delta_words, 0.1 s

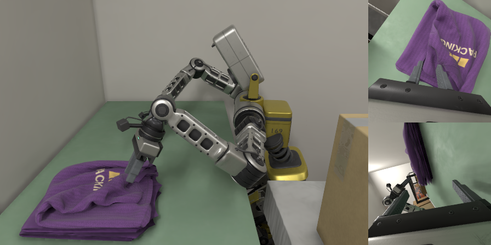R -140 485 1055, -18 34 -92, 6 94 34, 110. L -157 431 682, -47 87 -13, -26 0 96, 34. Base. Camera 1371, -1 38 92, 100 2 0

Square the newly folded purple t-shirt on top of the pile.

R left 4 away 9 cw 1 L left 10 away 10 cw 1 B500500512
